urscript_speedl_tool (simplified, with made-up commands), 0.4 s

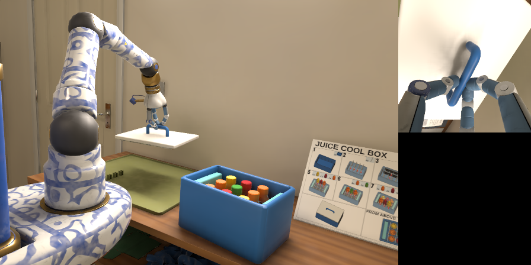R -154 242 1277, 15 95 27, 54 -31 78, 7, tips 0 -17 146, 9 6 142, -1 7 145. Base. Camera 493, 1 20 98, 100 -6 0

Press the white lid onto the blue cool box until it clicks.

speedl(in_tool([-0.212, -0.089, -0.038, -0.01, -0.01, 0.08]), a=5)
rq_move(221)
set_thumb([0.000, 0.000, 0.000])
set_index([0.000, 0.000, 0.000])
set_middle([0.000, 0.000, 0.000])
set_base([0.000, 0.000, 0.000])
